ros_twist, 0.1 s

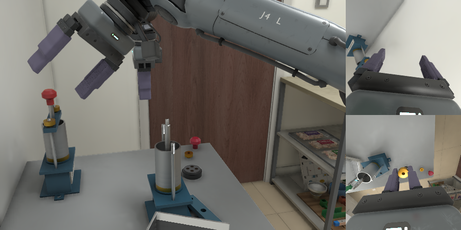R 491 -200 253, 0 0 -100, -5 -100 0, 27. L 655 61 367, 73 1 -69, 56 56 61, 94. Camera 588 614 496, -19 -92 -35, -98 21 -1

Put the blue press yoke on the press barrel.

right_twist: {linear: {x: 0.000, y: 0.000, z: 0.000}, angular: {x: 0.00, y: 0.00, z: 0.00}}
right_gripper: {position: 0.018}
left_twist: {linear: {x: -0.109, y: -0.084, z: -0.040}, angular: {x: 1.42, y: -0.16, z: -1.83}}
left_gripper: {position: 0.094}
